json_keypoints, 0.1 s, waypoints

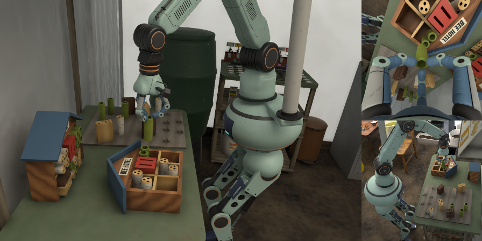R 414 276 193, 0 0 -100, 100 6 0, 23, tips 0 -20 132, 17 9 132, -16 9 133. Base. Camera 407 1110 581, -11 -90 -43, -99 9 7
{"arm": {"points": [413.2, 276.2, 313.0, 392.5, 274.5, 192.9, 435.0, 277.2, 193.1], "thumb": [0.0, -20.2, 132.3], "index": [17.2, 9.4, 132.2], "middle": [-15.6, 9.3, 132.6]}, "base": [0.0, 0.0, 0.000]}

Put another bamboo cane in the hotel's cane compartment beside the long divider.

{"arm": {"points": [399.8, 289.1, 309.5, 386.1, 287.5, 189.4, 414.4, 290.3, 189.5], "thumb": [0.0, -16.3, 130.1], "index": [10.8, 6.4, 128.6], "middle": [-10.2, 4.9, 128.8]}, "base": [0.5, 0.1, 0.001]}
